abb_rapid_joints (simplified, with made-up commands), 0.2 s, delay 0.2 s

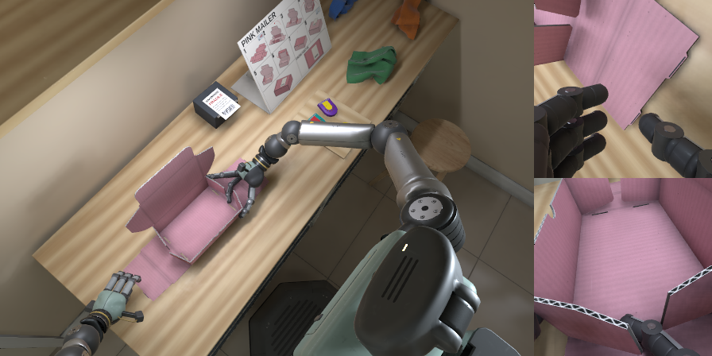R joints 47 48 -69 83 -40 32 127, 545 -90 854, 6 91 -41, 99 -10 -7, 126, tips 0 -69 144, 23 99 132, 0 104 128, -23 2 144. L joints 79 70 -102 96 -34 18 57, 568 297 877, 31 -58 -75, -35 67 -66, 25, tips 0 22 145, 23 -21 147, 0 -20 146, -23 -21 147. Torso joints 745. Base. Camera 214 185 1999, 23 -33 -91, -75 -66 5
T_ROB_R: MoveAbsJ [47.1,47.8,-69.1,83.3,-39.8,32.5,127.1], v10, fine, tool0;
T_ROB_R: g_MoveTo 126.1;
T_ROB_R: Set_thumb [0.0,-69.4,144.2];
T_ROB_R: Set_index [23.0,99.5,132.1];
T_ROB_R: Set_middle [0.0,103.8,128.1];
T_ROB_R: Set_ring [-23.0,2.5,144.2];
T_ROB_L: MoveAbsJ [79.2,69.8,-102.4,96.2,-34.0,17.8,56.8], v10, fine, tool0;
T_ROB_L: g_MoveTo 24.8;
T_ROB_L: Set_thumb [0.0,22.1,144.9];
T_ROB_L: Set_index [23.0,-20.8,146.7];
T_ROB_L: Set_middle [0.0,-20.4,146.4];
T_ROB_L: Set_ring [-23.0,-20.7,146.7];
Set_torso [745.0];
Set_base [0.0,0.0,0.0];

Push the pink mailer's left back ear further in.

T_ROB_R: MoveAbsJ [47.5,47.0,-69.8,82.0,-40.4,32.8,126.4], v30, fine, tool0;
T_ROB_R: Set_thumb [0.0,-66.8,144.9];
T_ROB_R: Set_index [23.0,93.4,137.1];
T_ROB_R: Set_middle [0.0,103.1,127.8];
T_ROB_R: Set_ring [-23.0,16.4,149.5];
T_ROB_L: MoveAbsJ [75.8,68.5,-102.7,94.4,-30.8,17.5,56.3], v150, fine, tool0;
T_ROB_L: g_MoveTo 25.3;
T_ROB_L: Set_thumb [0.0,22.5,145.0];
T_ROB_L: Set_index [23.0,-20.7,146.3];
T_ROB_L: Set_middle [0.0,-20.5,145.7];
T_ROB_L: Set_ring [-23.0,-20.8,146.7];
